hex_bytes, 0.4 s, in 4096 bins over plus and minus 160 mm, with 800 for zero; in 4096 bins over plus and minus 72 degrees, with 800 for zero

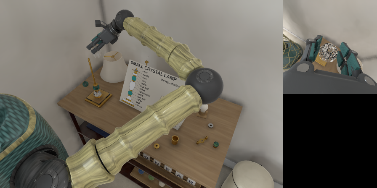R -255 537 894, -75 64 17, 22 0 98, 54. Base. Camera 943, -2 71 70, 100 3 0

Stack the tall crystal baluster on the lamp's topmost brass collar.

9677FA9D38008008009EB800800800
